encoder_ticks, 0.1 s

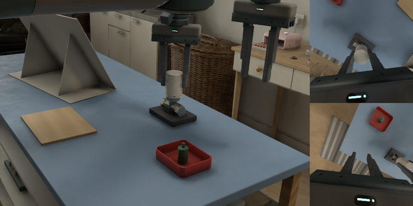R joints 91 17 -83 42 85 -95 4, 814 -224 198, 0 0 -100, -35 94 0, 42. L joints 87 5 -91 50 -92 86 -92, 766 27 112, 0 0 -100, -68 74 0, 49. Torso joints 744. Camera 138 -801 457, 52 77 -37, 83 -55 3
3084,2243,1102,2527,3020,964,2095,42,3036,2103,1009,2617,1005,3031,999,49,744

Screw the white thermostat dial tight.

3084,2243,1102,2526,3020,964,2094,42,3037,2100,1007,2609,1009,3034,602,39,744
